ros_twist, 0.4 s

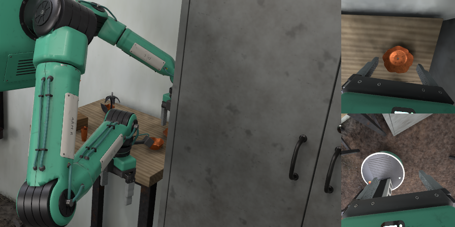R 248 -247 53, 0 0 -100, 0 -100 0, 110. L 702 35 45, 1 -1 -100, 14 -99 1, 103. Camera -494 -1278 819, 62 69 -38, 77 -63 10

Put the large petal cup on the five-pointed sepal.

right_twist: {linear: {x: 0.000, y: 0.000, z: 0.000}, angular: {x: 0.00, y: 0.00, z: 0.00}}
right_gripper: {position: 0.110}
left_twist: {linear: {x: 0.000, y: 0.001, z: -0.023}, angular: {x: 0.00, y: 0.00, z: 0.00}}
left_gripper: {position: 0.103}
